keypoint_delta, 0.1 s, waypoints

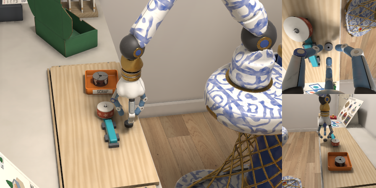R 11 952 1178, 0 100 0, 92 0 -39, 39, tips 0 -27 147, 24 14 147, -24 14 147. Base. Camera 1019, 3 59 80, 100 -5 0

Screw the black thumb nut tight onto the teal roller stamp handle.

R499530499496500502504500498t500500500i501500500m499500500 B500500500
